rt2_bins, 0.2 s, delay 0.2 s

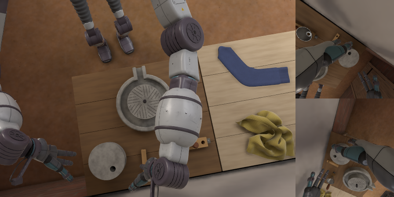R 777 -278 999, 45 82 -37, -6 -38 -92, 74, tips 97 86 120, 45 175 121, 7 186 131. L 863 -148 1001, -49 -78 -38, -31 -25 92, 59, tips 89 -108 107, 47 -180 115, 8 -194 121. Camera 784 -5 1881, -13 5 -99, 38 93 0

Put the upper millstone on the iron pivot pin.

0 128 128 127 130 127 128 130 127 130 126 128 128 128 128 128 128 127 128 127 127 128 128 128 128 128 128 128 128 128 128 128 128
